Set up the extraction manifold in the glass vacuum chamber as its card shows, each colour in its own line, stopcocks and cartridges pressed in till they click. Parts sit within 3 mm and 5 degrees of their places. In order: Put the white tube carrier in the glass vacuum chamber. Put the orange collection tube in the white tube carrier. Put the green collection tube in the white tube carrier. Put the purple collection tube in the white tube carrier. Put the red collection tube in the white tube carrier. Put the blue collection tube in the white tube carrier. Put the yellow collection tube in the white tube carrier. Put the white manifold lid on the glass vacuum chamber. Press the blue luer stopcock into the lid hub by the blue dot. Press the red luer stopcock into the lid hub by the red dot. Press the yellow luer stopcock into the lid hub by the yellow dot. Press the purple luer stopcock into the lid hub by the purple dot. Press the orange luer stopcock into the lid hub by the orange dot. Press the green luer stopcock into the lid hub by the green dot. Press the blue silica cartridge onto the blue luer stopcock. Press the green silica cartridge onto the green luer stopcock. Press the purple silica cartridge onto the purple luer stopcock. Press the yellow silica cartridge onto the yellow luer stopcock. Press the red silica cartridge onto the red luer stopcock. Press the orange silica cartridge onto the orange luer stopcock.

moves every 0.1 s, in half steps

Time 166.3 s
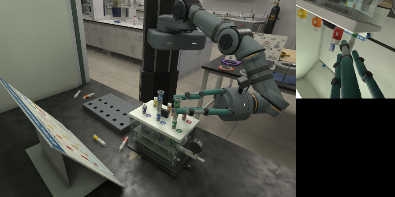C529 R525565360401500485507587451034e578528411

hold
R514500502
R531500506
R553494519497504496500
R561488534493508493500
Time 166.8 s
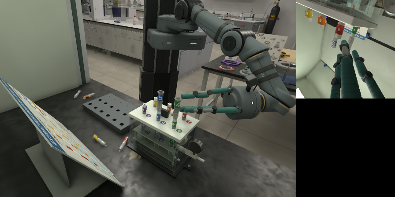C529 R533564363401501487508586449034e582529414

R552484553488514488500
R526486569485520482500e512426496
R476490572483522480500e470406488
R428494573483524480500
R406498574483526480500
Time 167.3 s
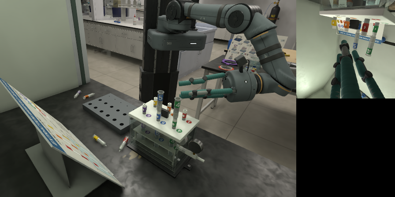C529 R529562380401517502512576436034e580510413

R408500574483526480500
R412500575483526478500
R412500573485526478500e401428516
R409500572485524478500e397438525
R409502572483524480500
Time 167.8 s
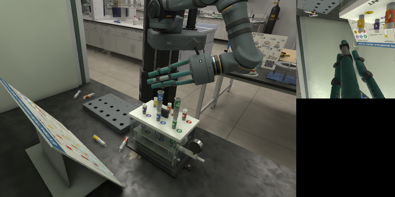C529 R508562397408535517511564424034e556490417

R411502571483524480500
R413500569483524478500
R413500569485524478500
R413500569485524480500
R415500569483524480500
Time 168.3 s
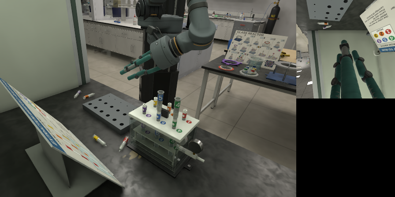C529 R482562418422557528503548412034e529473427

R415500569483524480500
R415500569485524480500
R415500567485522480500
R415500567483522480500e402460579
R415500567483522480500e405466584
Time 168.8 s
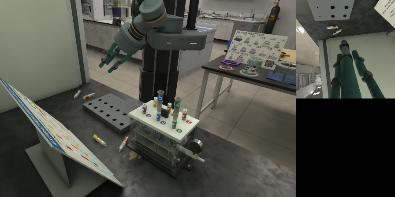C529 R461562434439573532493536407034e502460445

R415498567483522480500
R415498567483522480500
R414500565483522480500
R415500567485522480500
R415498567483520480500e429478567
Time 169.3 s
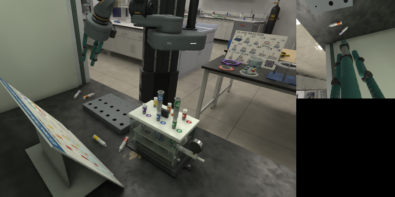C529 R435562454464588529478523405034e479453467

R414500565483520480500e432482562
R416504563483522480500e433492556
R418512562483524480500e431504550
R425534557481524481500e425520539
R434558550481522481500e417536530
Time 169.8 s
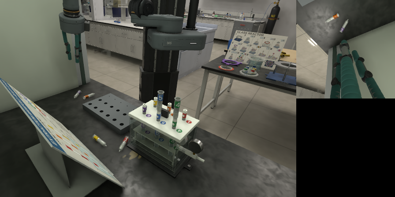C529 R414568471488597519461513409034e459453481

R453582535483520482500
R473598520486518486500
R489606510488516488500
R500608502488514490500
R504608497488512490500
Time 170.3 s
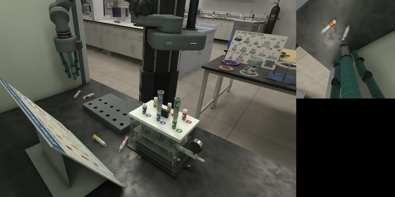C529 R409595475505600508448509415034e439471484

R504602499491512491500
R504580499493508495500
R506552499
R506526499
R502508500496500499500
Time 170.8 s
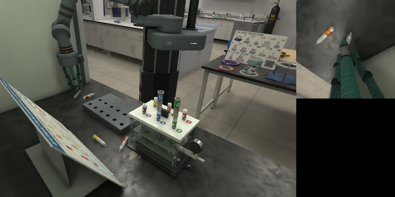C529 R409610475508600505445508417034e431485483

hold
hold
R504514501
R508528501495500497500
R506534499
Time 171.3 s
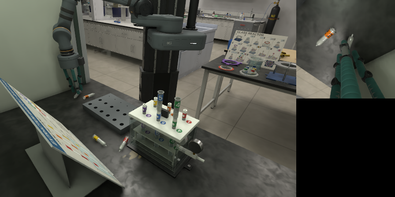C529 R410614475509600503444508417034e430488483

R504530499
R504520501
hold
R500500500
R500500500500500500466
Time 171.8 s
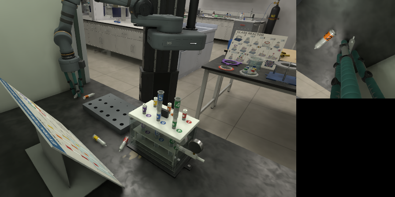C529 R411617475509600502444507417034e429491483

hold
hold
hold
hold
hold
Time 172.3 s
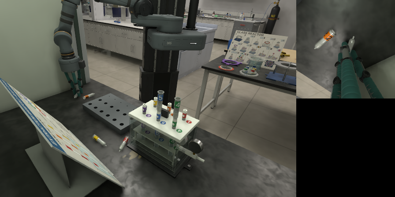C529 R411617475509600503444507417024e429491483

hold
hold
hold
hold
R498484498
R499468496500502498500
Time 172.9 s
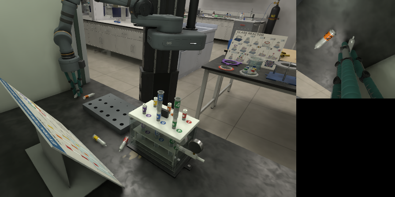C529 R411617475510600503444507417023e429490483

R508454489505508491500
R521448479510516482500
R535454461515520478500
R551464446517522475500
R556470441516524473500
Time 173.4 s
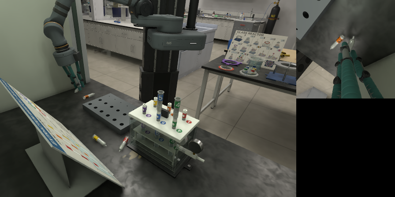C529 R416605469522597508436521426023e433486476

R558470441514524474500
R558470441514526474500
R558468441514524474500
R558468441514524474500
R556470441516526473500
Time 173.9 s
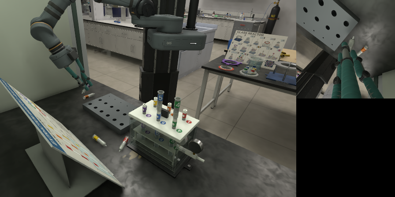C529 R432595452548586514429548448023e435492464

R556470441516526473500
R556468441514524474500
R558468441514524474500
R558468441514526474500
R556468439514526472500
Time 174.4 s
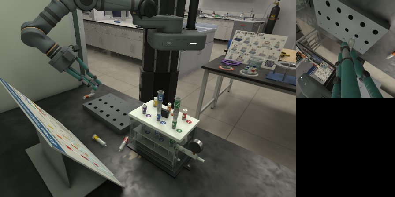C529 R447587436570571512434570473023e437502455

R556468439514524472500
R556468439514524474500
R556468441514526474500
R554468442514526474500
R554468442514524474500
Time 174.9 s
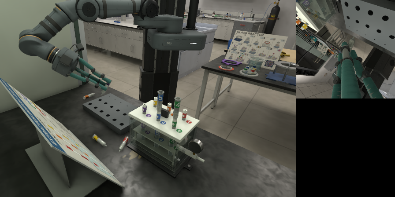C529 R461579422585553503447585496023e440511449

R554468440514524474500
R552466440515526476500
R552466440515526476500
R552466440515524476500
R552468438514524474500
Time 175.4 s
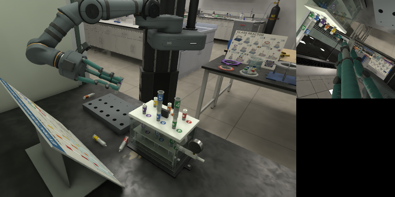C529 R477569404594531487472594520023e445511443

R552468438514524474500
R550468440515526476500
R550466440515526476500
R550466440515524476500
R550470440515524476500
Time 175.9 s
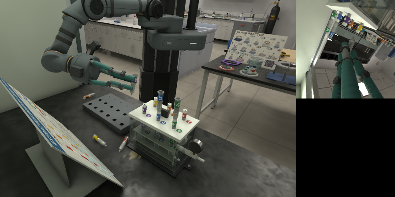C529 R491560387594511468501593537023e450507436

R545480445515524478500
R538490454513522478500
R522508473508514485500
R507524491505508493500
R498520500
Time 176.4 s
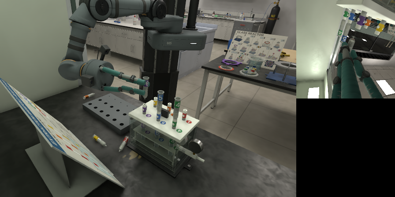C529 R499559377589500454522587544023e455508431

R498508502
R500502500
hold
hold
R500504500
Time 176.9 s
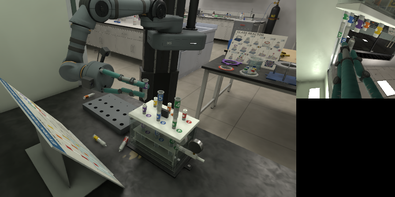C529 R499560377589501454522587544023e455508431

R502510502502500500500
R502514502
R502514500
R500514498
R500516500
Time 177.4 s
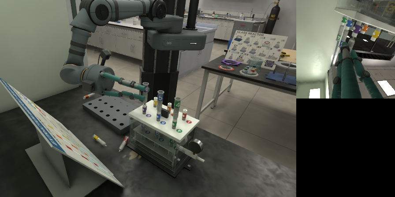C529 R499564378589501454523586545023e455511431

R500520500
R500522500
R502520500
hold
R502508500
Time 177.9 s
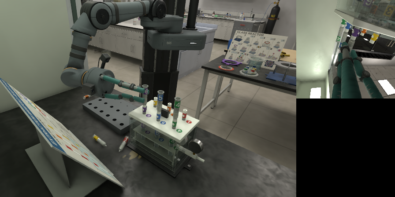C529 R499565378589499454524586545023e455515431

R502502500
R502500500
R500498500
R500496500
hold
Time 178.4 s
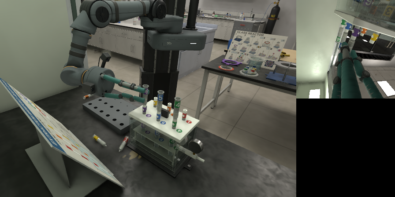C529 R499565378589501454522586545023e455512431

hold
R500498500500500498500
hold
hold
hold
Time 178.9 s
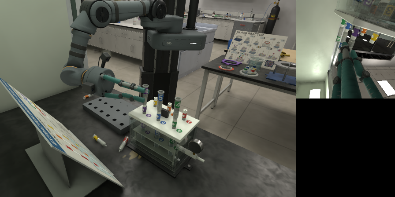C529 R499565378589501454523586545023e455513431

R500500500500500500511
hold
hold
hold
hold
hold
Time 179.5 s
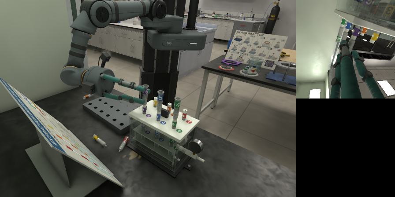C529 R499565377589501454523586545034e455513431

R489500508
R474500516500498502500
R459502522501494510500
R449504528501492518500
R445504528502490526500
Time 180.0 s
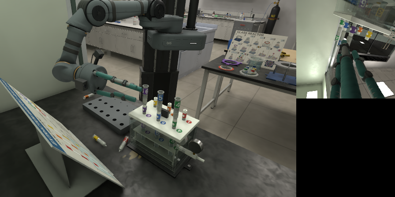C529 R493565381590505456517587546034e451512435

R447504528503486532500
R453508523503486534500
R460512514503486534500
R465512507503486534500
R470512502503486534500
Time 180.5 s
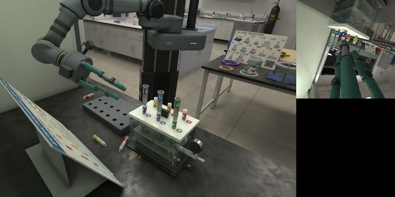C529 R479568387588536469482586548034e449503438

R473514498503486534500
R475516496503486534500
R475518494503486534500
R477518493503486534500
R477518491501488534500
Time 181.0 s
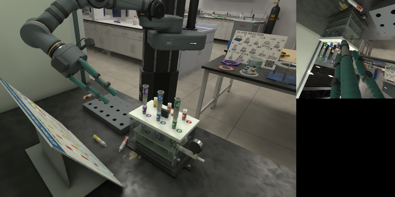C529 R472572386576563481450574546034e454496434

R478518491501488534500
R479520493503486534500
R479524493503486534500
R479528493503486534500
R479530495503488534500
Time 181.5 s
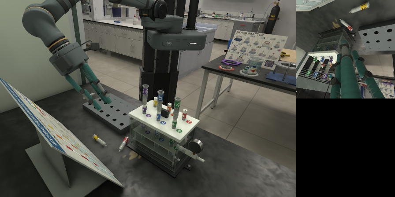C529 R466578384554583491425553538034e461490429

R483534496503488534500
R486540498503486534500
R488550498503486536500e536480481
R490558499503486536500
R492562501503486534500
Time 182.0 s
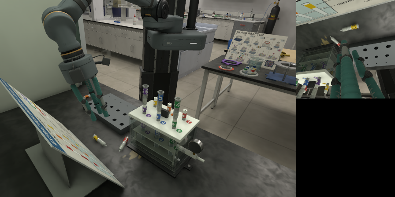C529 R462591383526596498408526528034e471485424

R494564501503488534500
R496566501503488536500
R496564503503488532500
R498554502501490522500
R496540501502496512500
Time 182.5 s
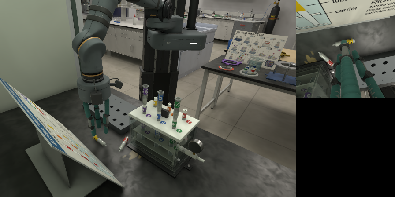C529 R461607383499600501402499518034e480488416

R498522502501498506500
hold
hold
hold
R498508500
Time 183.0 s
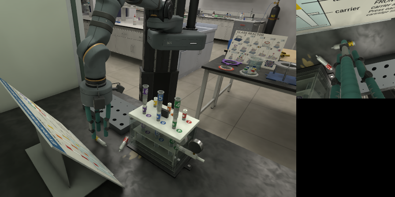C529 R461610384497600502401497517034e481490415

R498518500502502500500
R498526502
R498528502
R498526502
R500520500
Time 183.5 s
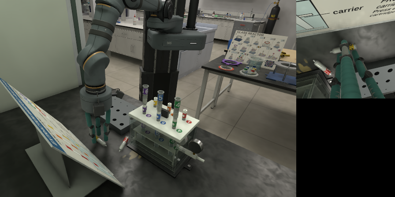C529 R460616384497600503402497518034e480496414

R500510500
hold
R500500500
R500500500500500500466
hold
hold
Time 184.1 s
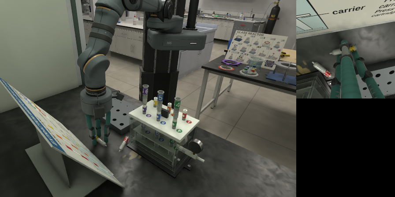C529 R460617384497600503402497518034e480497414

hold
hold
hold
hold
hold
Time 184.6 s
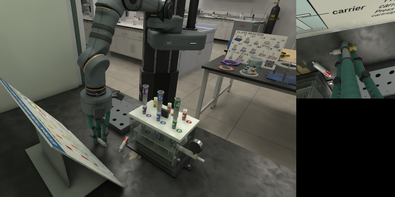C529 R460617384497600503402497518023e480497414

hold
hold
hold
hold
R500486500
R500468500502498502500
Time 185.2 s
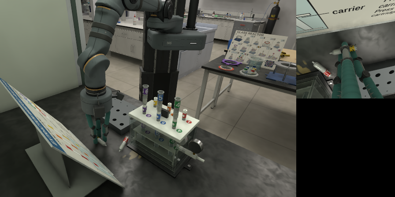C529 R460617384497600502402497518023e480496414

R500440500505498509500
R500418502510496517500
R500402500513494520500
R498394502516494524500
R496390503516494526500
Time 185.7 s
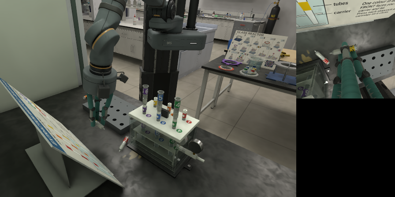C529 R460594384482598509403481512023e490480415

R498388502516494526500
R507392503516494528500
R514398502519494532500
R525410504519494534500
R535426505519494536500
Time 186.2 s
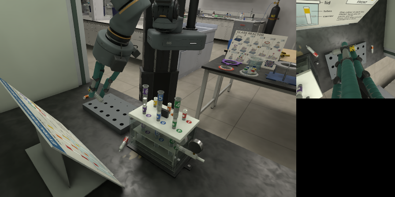C529 R462566385457588520410456502022e507467417

R545442506521492535500
R551454505521492535500
R557466504519492536500
R561474505519492536500
R566482507519492534500
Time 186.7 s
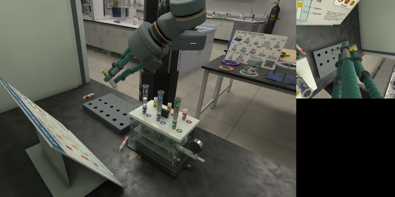C529 R474555386433569528426433488022e528469412

R570488508519492534500
R572494508519492534500
R574496506519492534500
R576498505517492534500
R576498507517492534500
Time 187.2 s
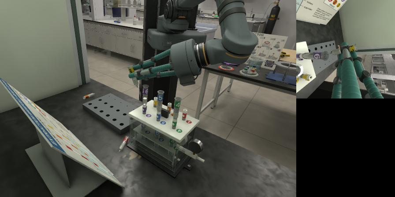C529 R493552388414540531451418471022e551483406

R576498507519492534500
R572502506519492534500
R557520504517492532500
R541538502514494528500
R518544501511496519500
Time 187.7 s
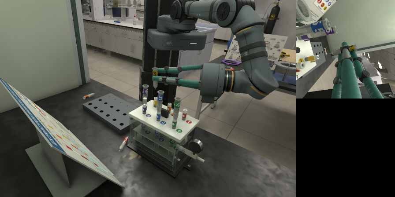C529 R512556389404505528482413454022e569508406

R504538501
R498520500500498502500
R500506498
hold
hold
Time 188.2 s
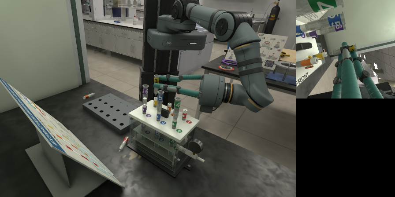C529 R513561389404501527486413452022e570516406

R500506500502500500500
R502512500
R502516500
R502518500
R500520500
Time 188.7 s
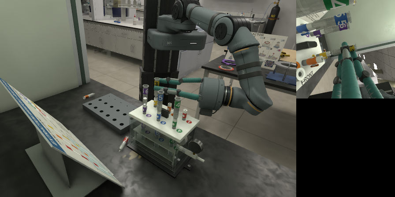C529 R513564389404500527487413452022e571520407

R500524500
R500520500502500498500
hold
R500508498
R500504498
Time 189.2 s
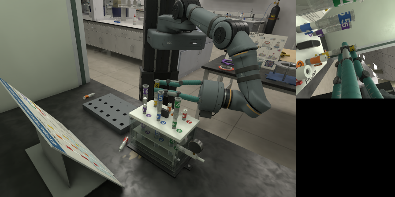C529 R513565389403499526488413452022e571522407

R500500500
R500498500
hold
hold
hold
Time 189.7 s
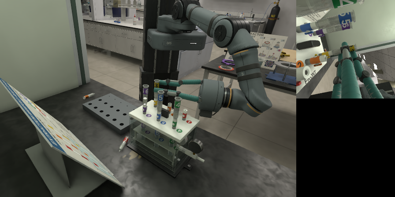C529 R513565389404501526486414451022e571521407

R500500500500500502511
hold
hold
R500500500
hold
hold
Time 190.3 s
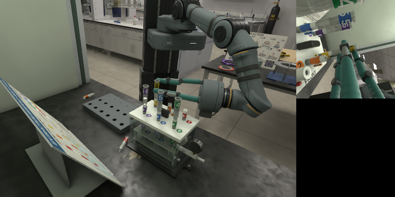C529 R513565389404500526487414451034e571521407

R514500496
R529498492500500498500
R547484487501498492500
R554466484500498488500
R560448481499496480500
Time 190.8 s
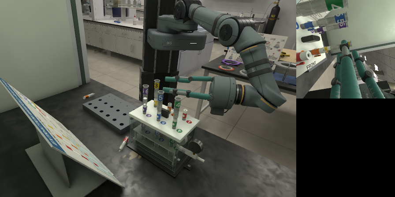C529 R522561387403505525483415451034e576519409

R554440480498496474500
R526446482500494470500
R492458487499494466500
R458472490499494464500
R440480492499494464500
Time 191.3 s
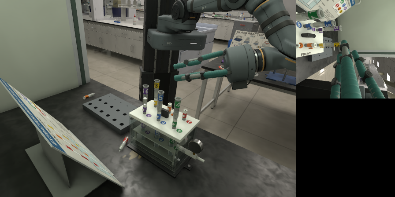C529 R527549382407530520464421450034e573489411

R433484496499494464500
R433486496499494464500
R431486496499494462500e403420528
R428486494499494462500
R428488494499494464500
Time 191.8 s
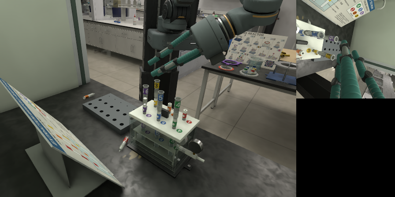C529 R507545381423562514441439447034e549466417

R432490494499494464500
R439496495499494464500
R441502494499492464500
R443510494499492464500
R447520496499494464500
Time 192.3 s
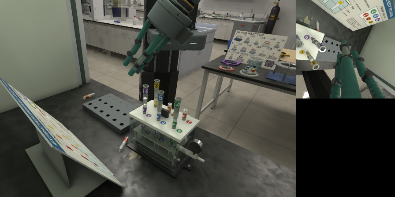C529 R490545379447584509428461443034e527456425

R453532495499494464500
R459542496499492462500
R467558497499492462500
R475574497497494464500
R488592500497494466500
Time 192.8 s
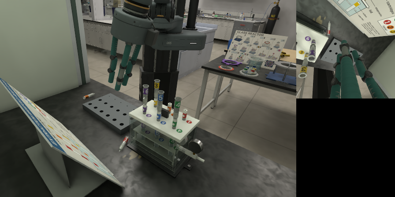C529 R480558378478597507422486439034e507459425

R498604500497494468500
R504608501498494472500
R508608501498494474500
R512608502498494474500
R512608502498494474500
